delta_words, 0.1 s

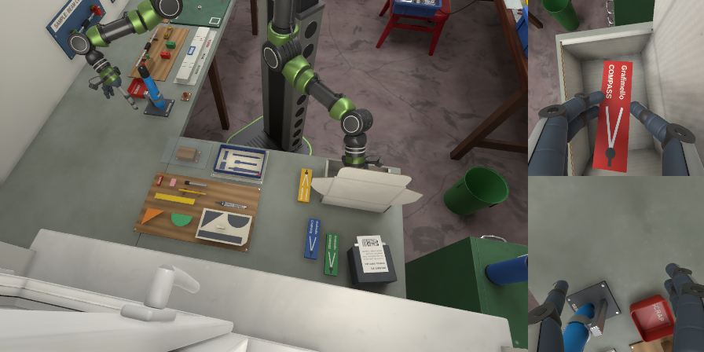R -622 867 820, -4 99 -12, -86 3 50, 126, tips 0 -75 146, 12 74 147, -12 74 147. L 316 876 439, 37 93 -9, -39 6 -92, 34, tips 0 26 145, 12 -23 146, -12 -28 147. Base. Camera 974, -2 89 46, 100 3 0

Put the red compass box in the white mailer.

L right 1 down 44 away 1 close 15t500492498i500503499m500511497 B500500500
